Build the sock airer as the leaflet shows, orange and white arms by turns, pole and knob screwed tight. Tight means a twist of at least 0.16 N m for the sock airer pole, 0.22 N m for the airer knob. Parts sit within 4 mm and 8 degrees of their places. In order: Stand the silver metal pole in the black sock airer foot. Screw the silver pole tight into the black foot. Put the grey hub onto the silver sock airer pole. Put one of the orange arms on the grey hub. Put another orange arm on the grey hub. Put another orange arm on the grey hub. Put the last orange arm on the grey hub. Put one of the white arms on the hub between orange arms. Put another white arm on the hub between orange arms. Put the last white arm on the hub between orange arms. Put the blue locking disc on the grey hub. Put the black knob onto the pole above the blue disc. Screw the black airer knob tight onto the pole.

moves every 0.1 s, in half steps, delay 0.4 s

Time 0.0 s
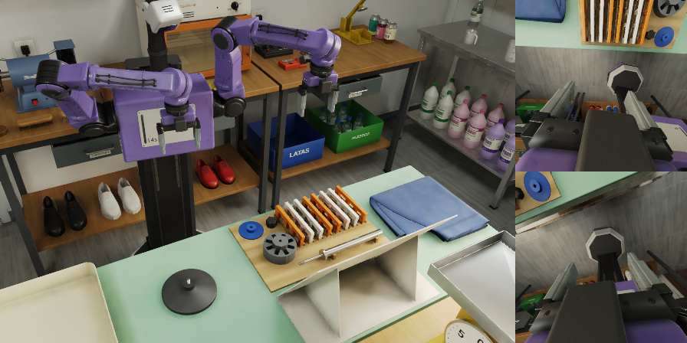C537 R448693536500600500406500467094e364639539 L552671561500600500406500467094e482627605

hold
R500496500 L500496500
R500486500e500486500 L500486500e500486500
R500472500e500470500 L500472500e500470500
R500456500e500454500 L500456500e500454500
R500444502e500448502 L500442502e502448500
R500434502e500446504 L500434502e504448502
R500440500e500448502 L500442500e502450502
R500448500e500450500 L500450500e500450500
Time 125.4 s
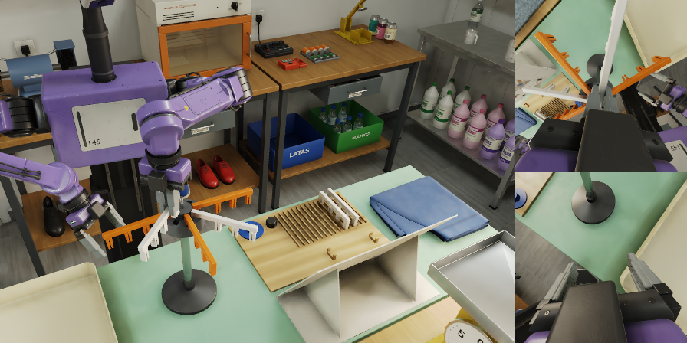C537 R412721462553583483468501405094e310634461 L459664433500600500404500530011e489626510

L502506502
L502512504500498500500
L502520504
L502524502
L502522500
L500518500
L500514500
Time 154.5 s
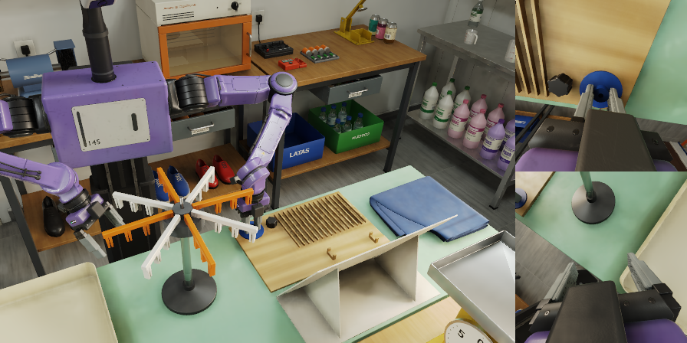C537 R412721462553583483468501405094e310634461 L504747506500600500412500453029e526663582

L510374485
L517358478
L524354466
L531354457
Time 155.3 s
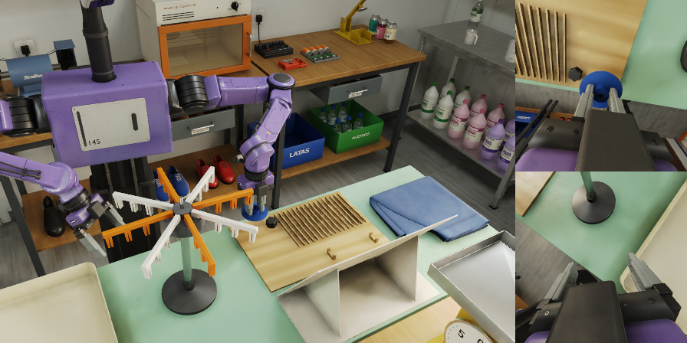C537 R412720462553583483468500405094e310634461 L506725503500600499412500453029e525664584

L536370428
L523370420
L494376413
L464386409
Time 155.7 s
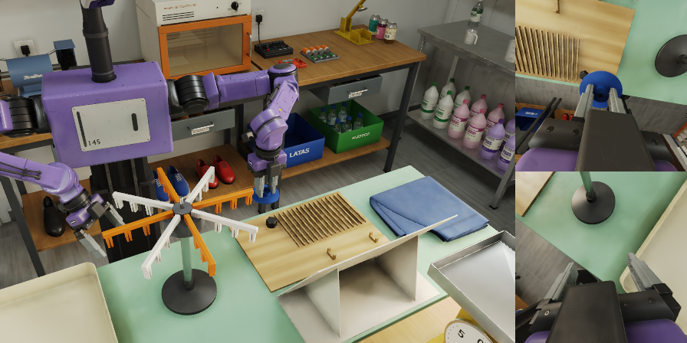C537 R412721462553583483468501405094e310634461 L513700494500600500412500453029e526650575

L427408411e450422410
L401428416e447436416
L378452424e446448422
Re496506500 L367470431e444454427
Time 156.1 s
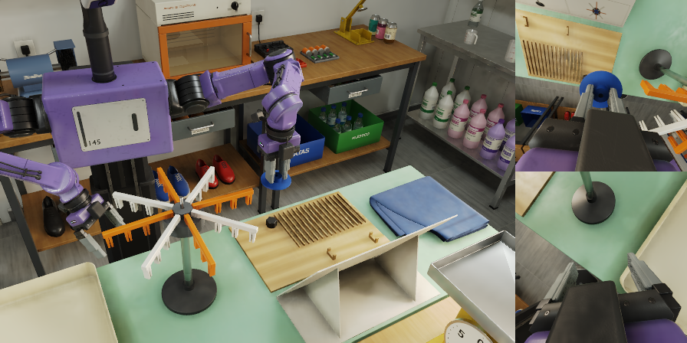C537 R412721462553583483468500405094e310634461 L519674479500600501412500453029e522633561

L368484439e443464431
L373492446e445472437
L390498454
L406502459
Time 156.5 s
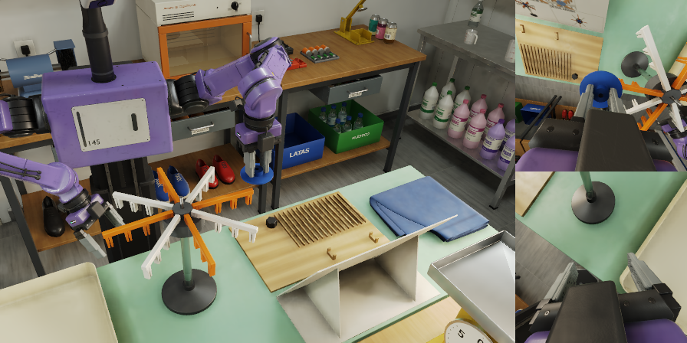C537 R412721462553583483468500405094e310634461 L503659464501600501412501453029e512620546

L425506468
L439510473
L452512479
L460512481e485506476
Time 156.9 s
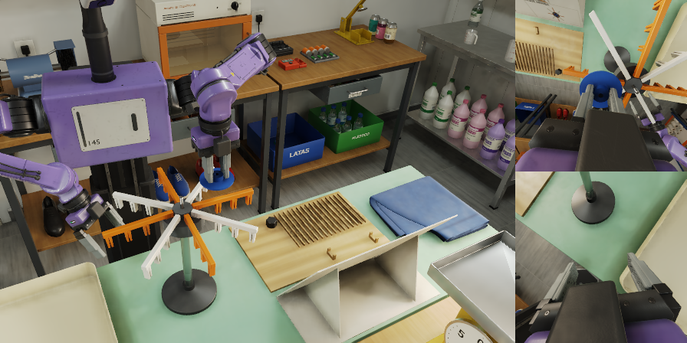C537 R412721462553583483468501405094e310635460 L480657454501600501411501453029e502614534

L470512485e490508481
L477514487
L485516492
L489516495
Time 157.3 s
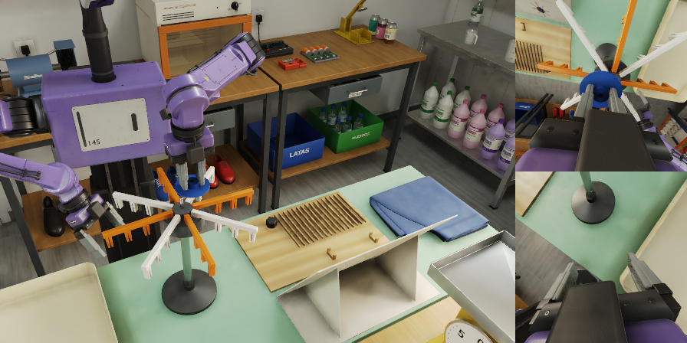C537 R412721462553583483468501405094e310635460 L468658449501600501412501453029e495612528

hold
hold
hold
hold
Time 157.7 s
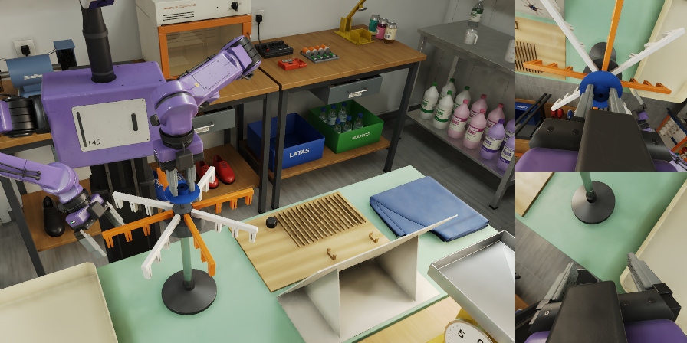C537 R412721462553583483468501405094e310635461 L464661446500600500412501453029e493613524

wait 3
L502504502
L502510502
L502512502
L502512502
L500512500
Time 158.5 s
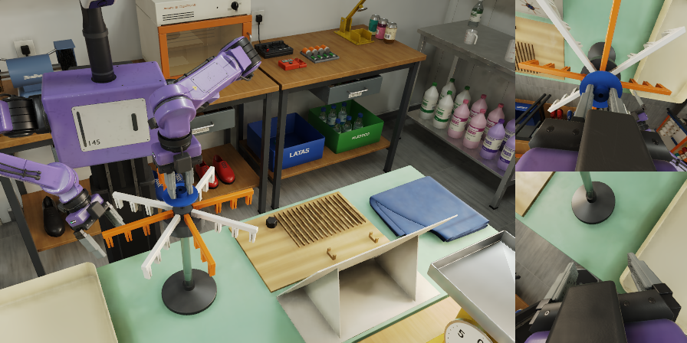C537 R412721462553583483468501405094e310635461 L463662446500600500412500453029e493614524

L500512500
L500508500
hold
hold
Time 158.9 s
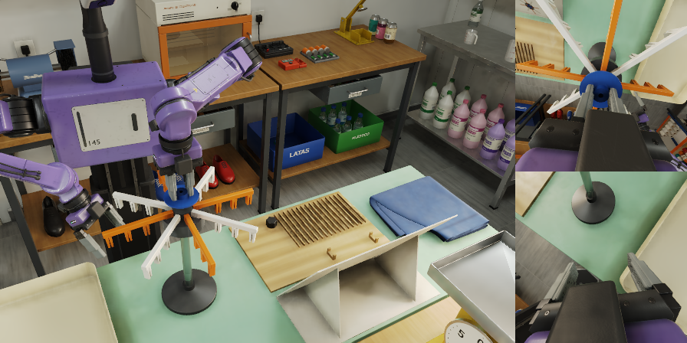C537 R412721462553583483468501405094e310635461 L463664446500600500412500453029e494614524

hold
L500516500
L500532500
L500540500
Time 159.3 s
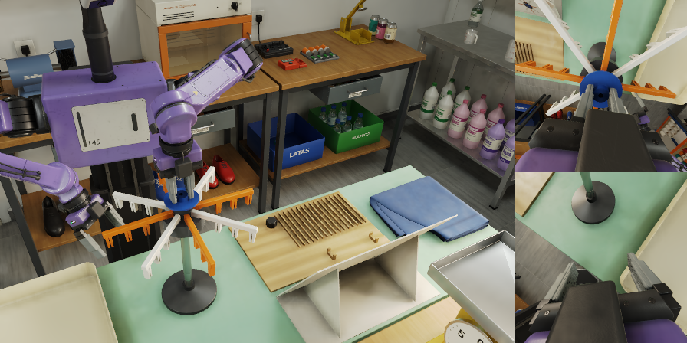C537 R412721462553583483468501405094e310635461 L463665446500600500412500453029e494614524

L500532500
L500518500
L500508502500500500515
hold
hold
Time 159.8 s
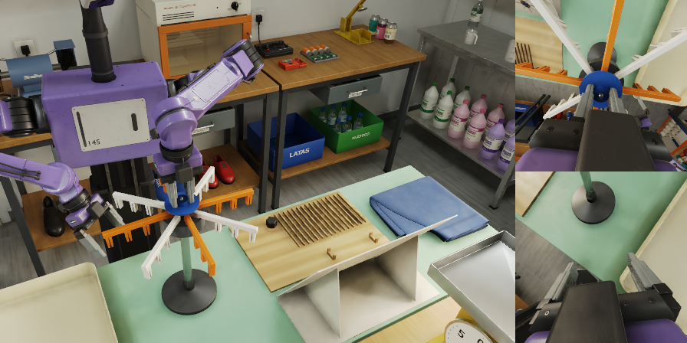C537 R412721462553583483468501405094e310635461 L463670446501600500412501453029e495615524

hold
L504492500
L517460510e507494513
L540424521e511486529
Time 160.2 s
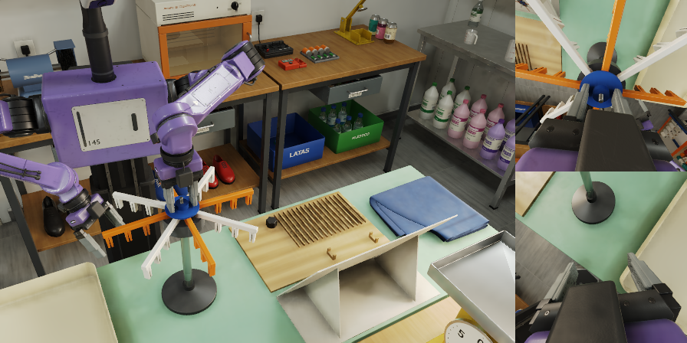C537 R412721462553583483468501405094e310635461 L463672446500600500412500453044e495616524

L576412539e526486551
L609426552e541492565
L636454561e556506575
L646476565500502500500e562518575
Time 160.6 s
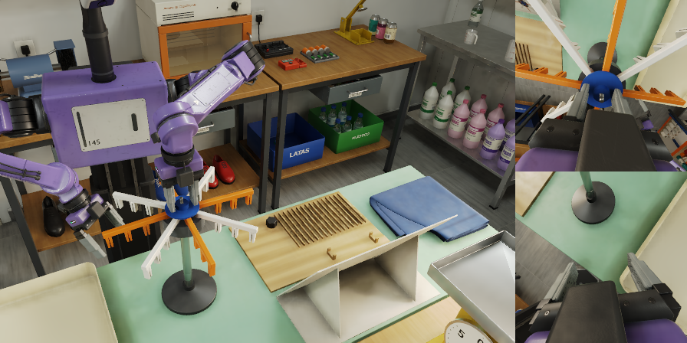C537 R412721462553583483468501405094e310635461 L463671446500600500412501453044e496616524

L651498567e562532575
L647512569e560540573
L643528574e556548575
L634542579502502498500e554556576
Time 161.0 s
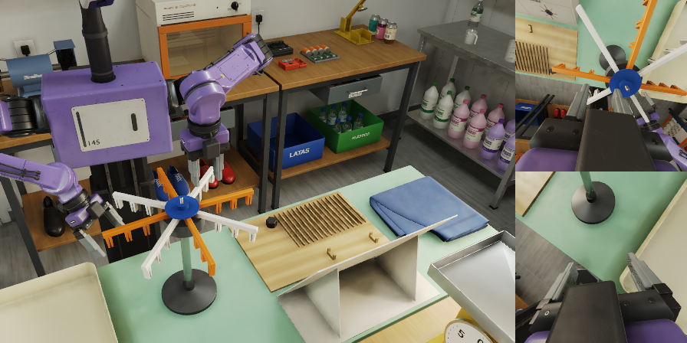C537 R412720462553583483468501405094e310635461 L480657454500600500412500453044e502614535

L619564588e553568584
L600582594e550582590
L570604598
L542620597502502500500
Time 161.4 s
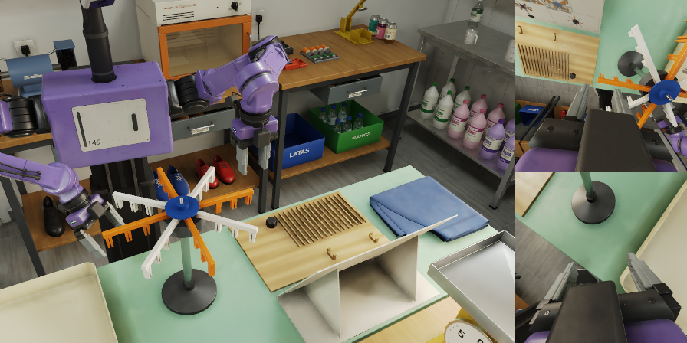C537 R412721462553583483468501405094e310635461 L506658466500600499411499454044e514621548

L512630592
L490636587
L477640582
L471640577
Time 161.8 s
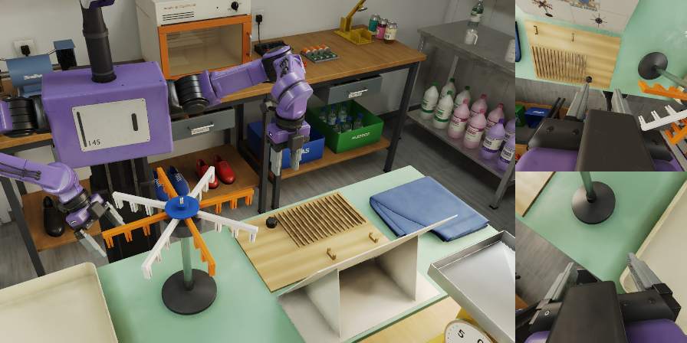C537 R412721462553583483468501405094e310635461 L525671482500600500411500455044e523635564

L472642569502502500500
L475642564
L478630550
L484614538
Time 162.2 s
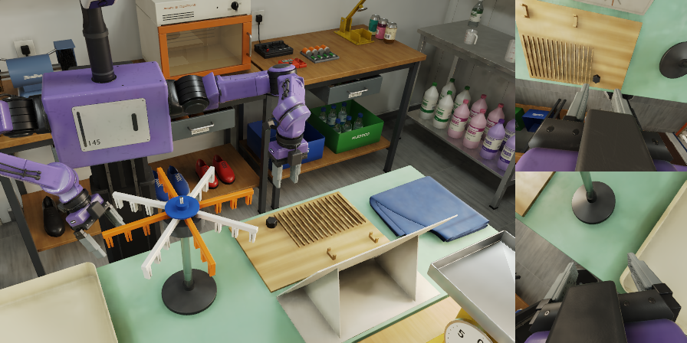C537 R412721462553583483468501405094e310635461 L526694497500600500410500456044e526655580

L489590523
L494572515
L497552508
L500540504
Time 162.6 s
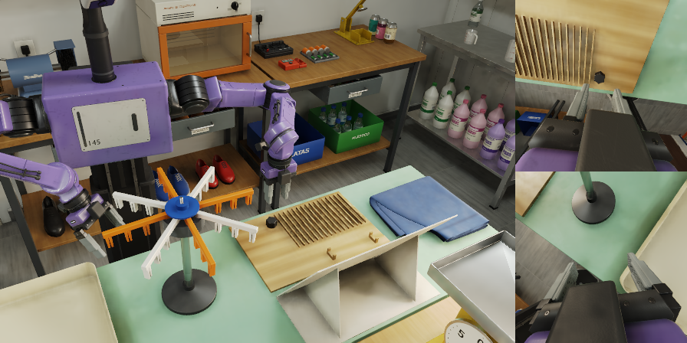C537 R412721462553583483468501405094e310635461 L522720509500600500410500456044e521675592

L500524502
L500510500
hold
hold
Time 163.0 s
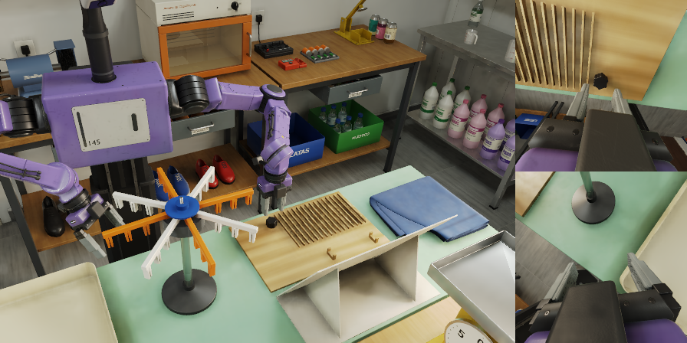C537 R412721462553583483468501405094e310635461 L520734512500600501410500456044e518680596

hold
hold
hold
L500520500
L500540500
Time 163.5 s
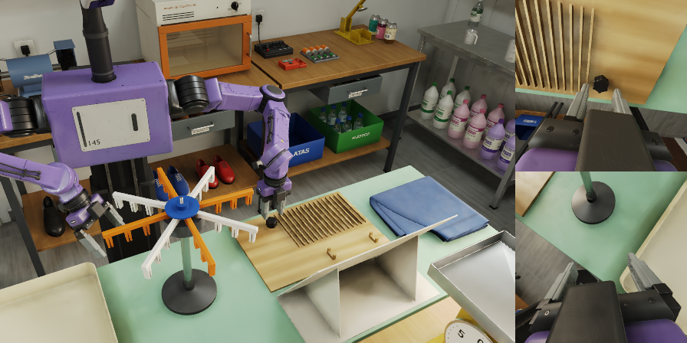C537 R412721462553583483468501405094e310635461 L520737512500600501410500456044e517681596

L500550500
L500542500
L500526500498502500500
L500512502498502500460
L500502502498500500460
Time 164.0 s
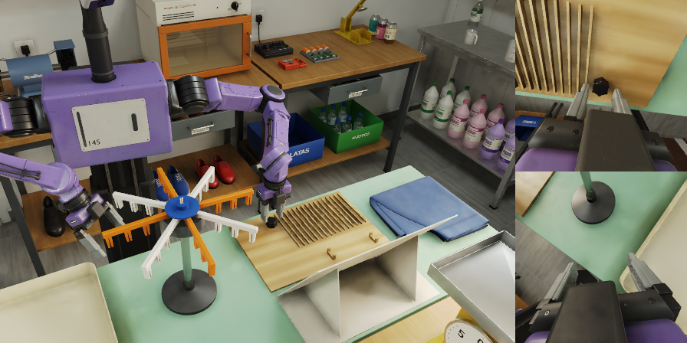C537 R412721462553583483468501405094e310635461 L520741512500600501410500456044e517681596

L500500500500500500469
L500500500
L500492498
L500456496e500498500
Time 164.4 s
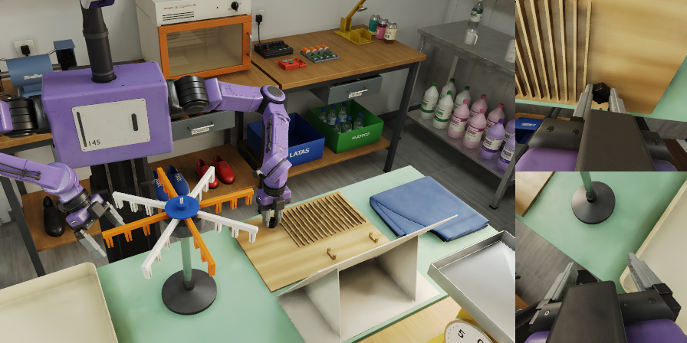C537 R412721462553583483468501405094e310635461 L520745512500600500410500457031e517681596

L503410492e506486497
L506370483e518466484
L509352473e530446469
L513348459
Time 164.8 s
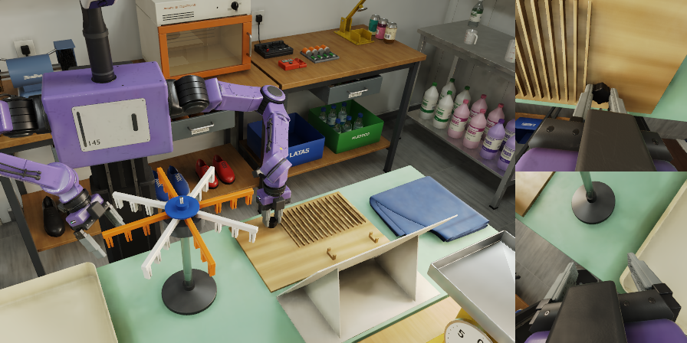C537 R412721462553583483468501405094e310635461 L520745512500600500410500457031e517681596

L518348450
L523352440
L523354434500498500500
L524358426500490500500
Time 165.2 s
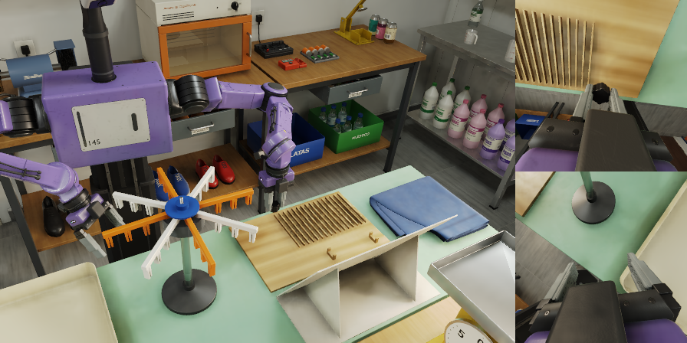C537 R412720462553583483468501405094e310635461 L522723509500600500410500457031e519677594

L521360420500480500500
L508364414500456498500
L488372410498436498500
L460382407498420498500
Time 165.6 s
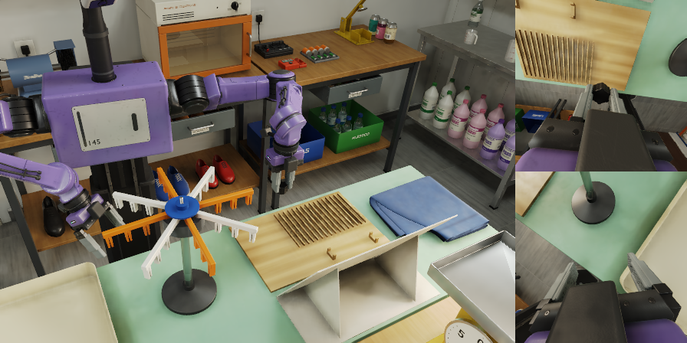C537 R412721462553583483468501405094e310635460 L525700500500600500410500457031e525660583

L434396406498416500500e445392411
L405416409498414500500e437404415
L385438413498414500500e430416422
L370458421498414500500e425422429
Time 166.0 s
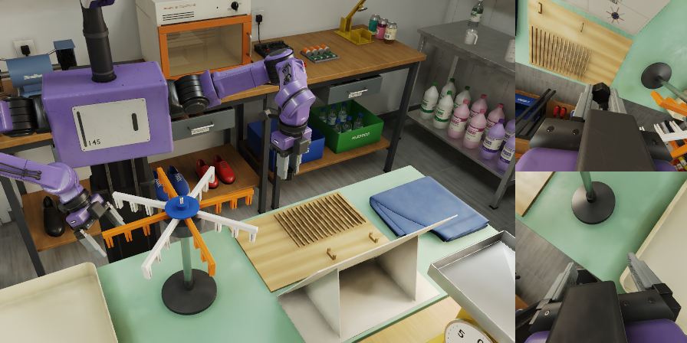C537 R412721462553583483468500405094e310635460 L526673483500600501426501433031e524637567

L361474430498414500500e419430435
L360486438498416500500e416440440
L366494443500420500500e414450442
L381498449500430500500e421462447
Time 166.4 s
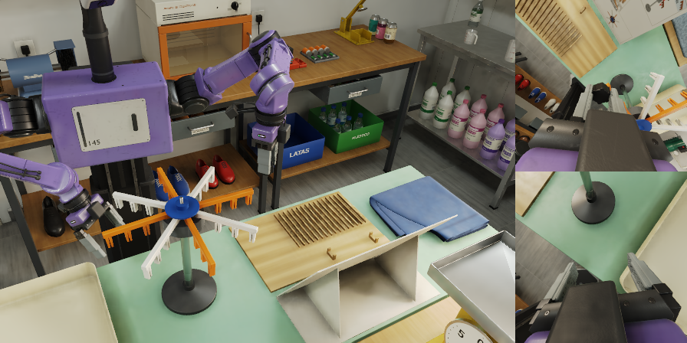C537 R412721462553583483468500405094e310635461 L512659469500600501463501407031e513618552

L398502456500440502500e431472454
L418506463498450502500
L433510470498460502500
L448512476498474500500e446486478
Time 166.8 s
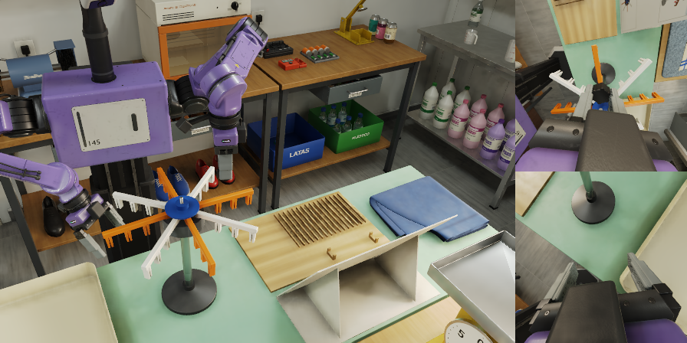C537 R412721462553583483468500405094e310635461 L485655456501600501519501402031e497607540

L458512481e458492481
L468512484e470496485
L475514487
L485516492
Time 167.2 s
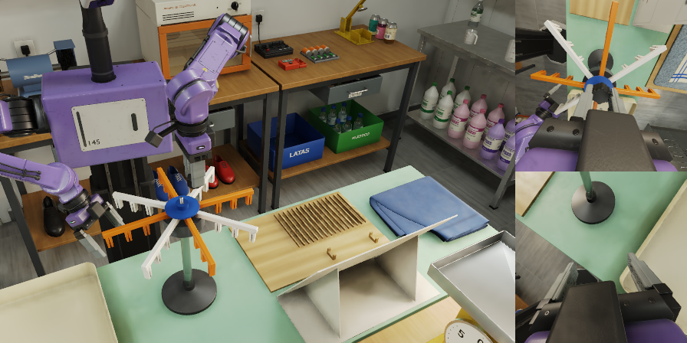C537 R412721462553583483468501405094e310635460 L471656450500600500545500411031e485602533

L491516495
hold
hold
hold
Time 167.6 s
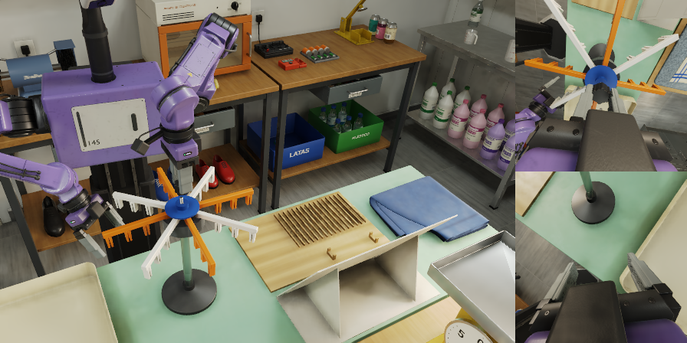C537 R412721462553583483468501405094e310635461 L464659447501600500550500413031e479601530

L500500500
hold
hold
hold
L500506500
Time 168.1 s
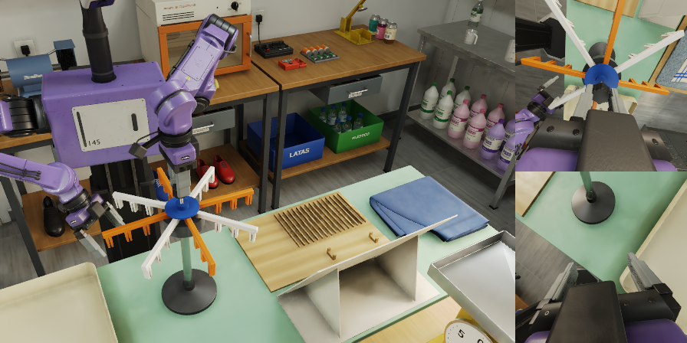C537 R412721462553583483468501405094e310635461 L463660447500600500550500413031e478602529

L502510500
L502514500
L502512500
L500512500
L500512500
hold
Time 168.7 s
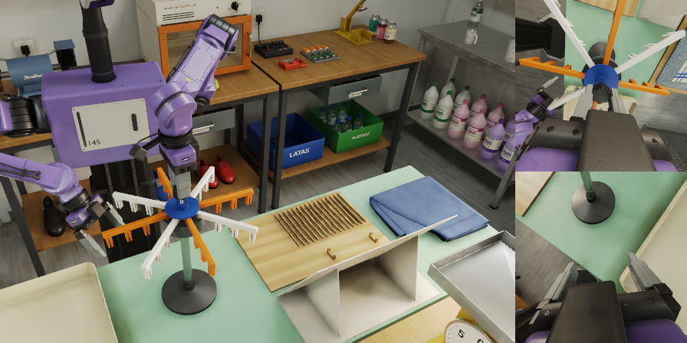C537 R412721462553583483468501405094e310635461 L463661446501600500550500413031e478602529

hold
hold
L500506500
L500510500
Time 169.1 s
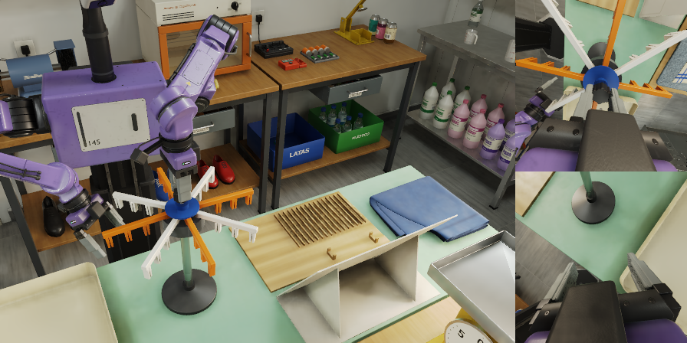C537 R412721462553583483468501405094e310635461 L463664446500600500550500413031e479602529

L500510500
L500506500500508500500
L500504500500548500500e525514495
L500504498500592500500
L502504498500626500500
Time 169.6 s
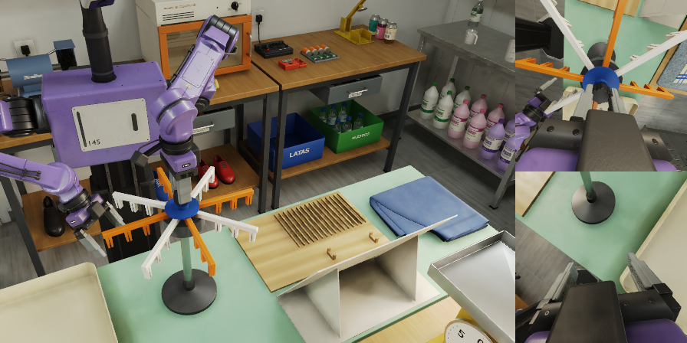C537 R412721462553583483468501405094e310635461 L463665446500600500550500413031e479602528

L502504498500638502500e552538486
L500504498500640500500
L500504498500640500500e548546481
L500504498500640500500
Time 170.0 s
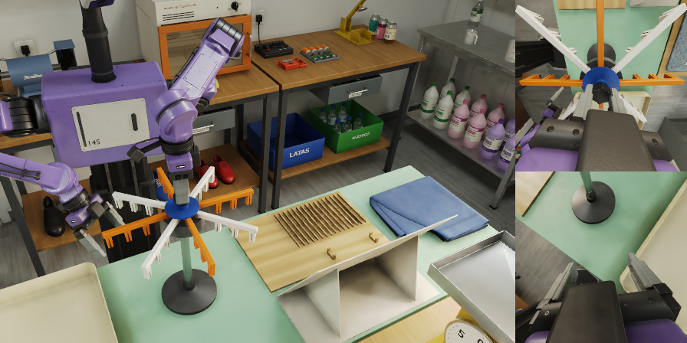C537 R412721462553583483468501405094e310635461 L463665446500600500518500402031e482604528

L500504498502640500500e540548480
L500504498500640500500
L500504498500640500500e532548479
L500504500500640500500
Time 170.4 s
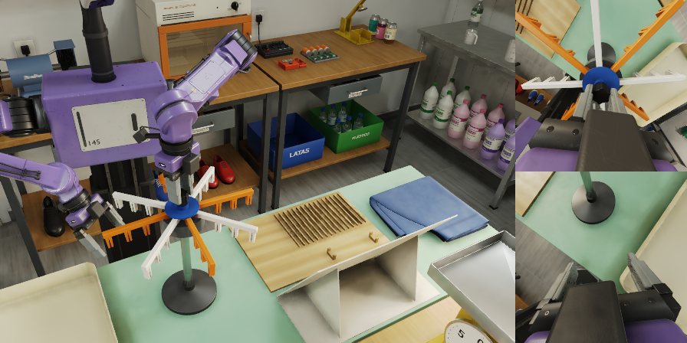C537 R412721462553583483468501405094e310635461 L463665446500600500438500421031e490610526

L500504500500640500500e526550481
L500504500502640500500
L500504500502640500500e519550478
L500504500500640500500
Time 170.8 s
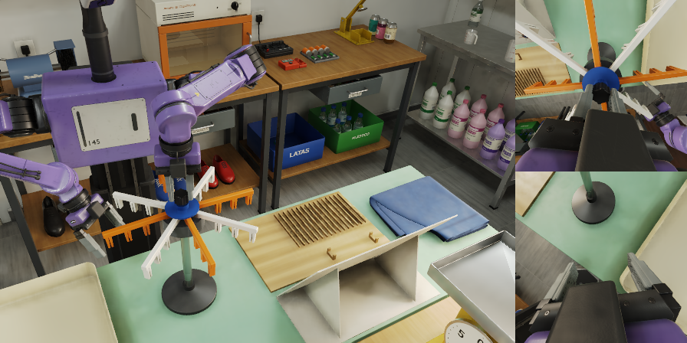C537 R412721462553583483468501405094e310635460 L463665446500600500400500495031e497618523

L500504500500640500500e514552479
L500504500500640500500
L500504500500640500500e508552479
L500504500500640500500
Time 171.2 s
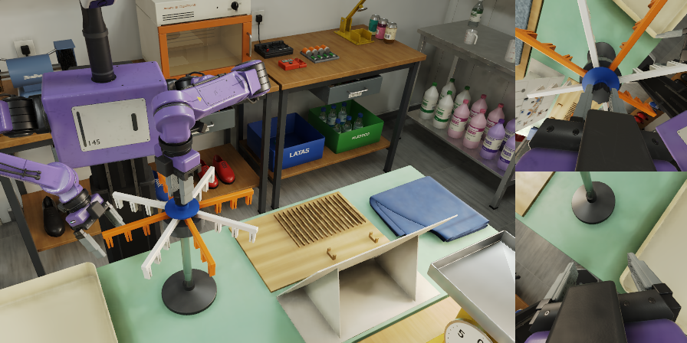C537 R412721462553583483468501405094e310635461 L463665446500600500430500572031e500626519

L502504500500640500500
L502504500500640500500e503530488
L502504500500640500500e503516494
L502504500500640500500e502506498
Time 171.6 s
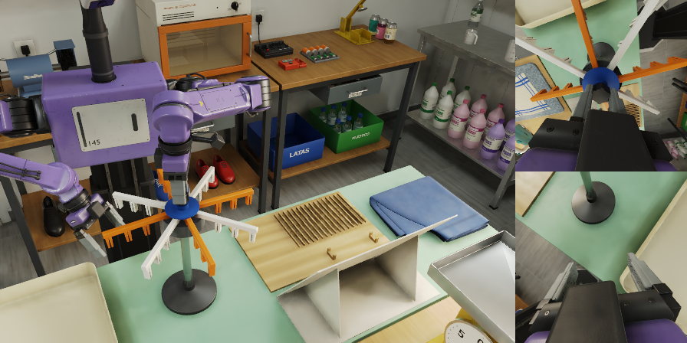C537 R412721462553583483468501405094e310635461 L463665446500600500508500600031e503634516

L502504500500640500500e502504500
L502504500500640500500e502504500
L502504498500640500500e500502500
L502504498500640500500e500504498
